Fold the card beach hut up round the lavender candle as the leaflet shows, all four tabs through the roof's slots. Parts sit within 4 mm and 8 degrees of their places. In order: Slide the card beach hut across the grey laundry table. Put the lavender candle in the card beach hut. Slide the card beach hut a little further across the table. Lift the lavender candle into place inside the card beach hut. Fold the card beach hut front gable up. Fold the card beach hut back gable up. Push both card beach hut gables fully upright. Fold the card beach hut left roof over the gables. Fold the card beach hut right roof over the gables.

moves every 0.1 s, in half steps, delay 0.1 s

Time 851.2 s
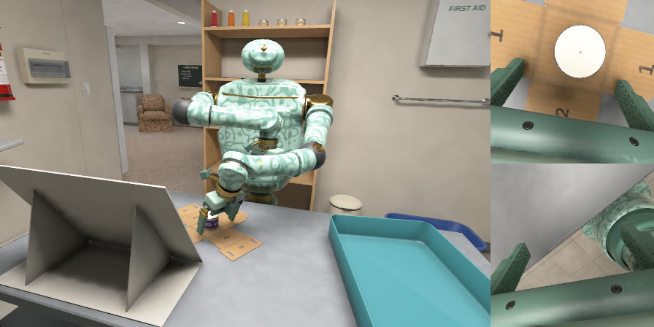C517 R521587472500600500427500569109e450526482 L483606428474593527572500569109e555556456

L548506451508500507500
L534512466
L520514480500500503500
L508512491
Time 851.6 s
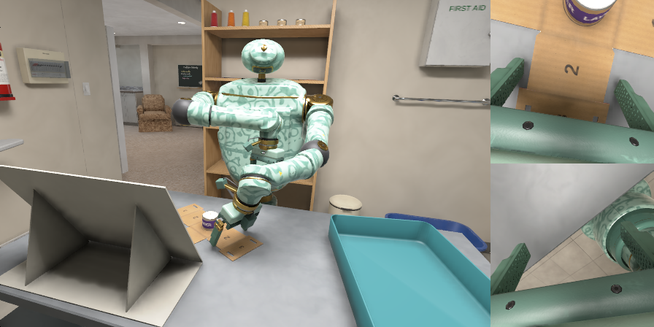C517 R521587472500600500427500569109e450526482 L492608419470590532572500569109e557554455

L503508497
hold
hold
R500498500500500500493 L500500500498500499486
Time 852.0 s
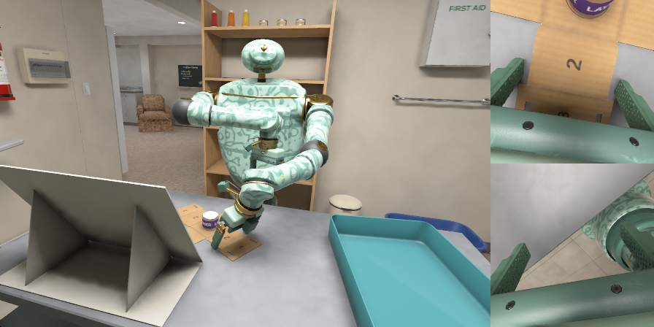C517 R521587472500600500427500569109e450526482 L492609418469590532572500569109e556554455

hold
hold
hold
R500502500
R500508494 L503496503
